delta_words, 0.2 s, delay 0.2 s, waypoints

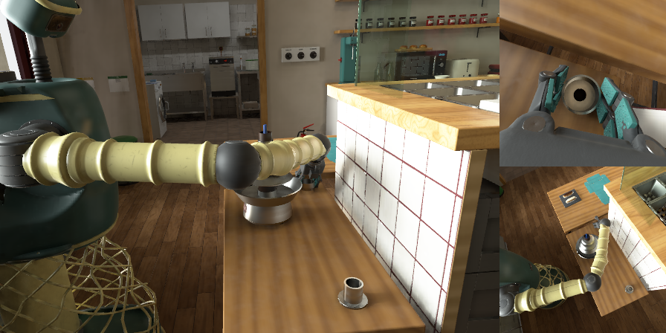R 207 509 1298, -6 80 60, 100 1 9, 57. Camera 541, -1 32 95, 100 4 0

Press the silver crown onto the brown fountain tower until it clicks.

R left 10 up 40 near 10 cw 1 close 10
